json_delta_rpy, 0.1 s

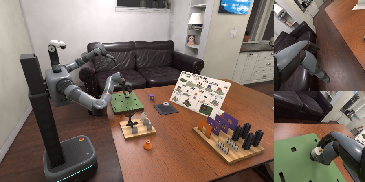R 564 -195 76, 6 1 -100, 96 26 6, 28, tips 17 23 123, 25 68 125, 6 68 124, -14 43 56. L 583 167 245, 0 0 -100, -100 0 0, 96, tips 17 13 122, 29 -106 123, 6 -107 125, -18 -107 121. Base. Camera -40 -1300 673, 49 76 -42, 84 -54 1

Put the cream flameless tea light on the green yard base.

{"right": {"position": {"x": -0.2, "y": -0.8, "z": -1.1}, "rotation": {"roll": 0.2, "pitch": 0.2, "yaw": -0.1}, "grip": 0.14}}
